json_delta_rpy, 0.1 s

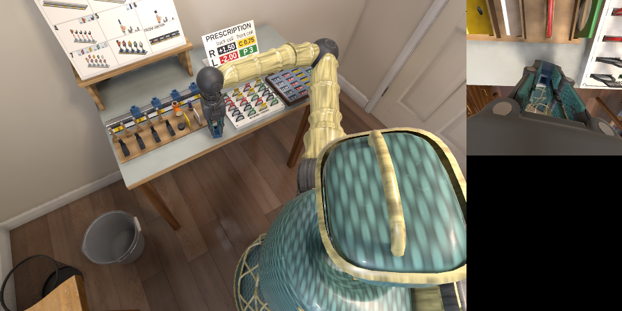R 461 -409 37, -1 1 -100, -87 -49 0, 20. Base. Camera 232 148 817, 14 -49 -86, -97 -26 -1

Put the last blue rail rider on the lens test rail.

{"arm": {"grip": 0.00}}
